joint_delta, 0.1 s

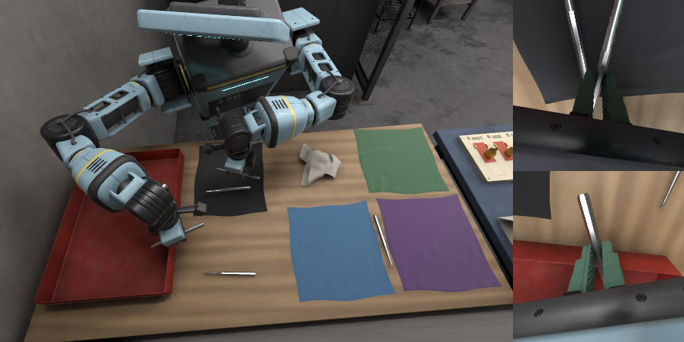R joints 144 53 -105 91 -77 93 -55, 554 -341 944, 0 0 -100, 100 3 0, 11. L joints 129 -6 -85 85 -84 95 -37, 429 -118 919, 0 -1 -100, -79 62 -1, 11. Torso joints 325. Base. Camera 819 -199 1597, -48 16 -86, 38 92 -4

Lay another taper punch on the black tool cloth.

R500500500500500500500489 L503475497480501497591489
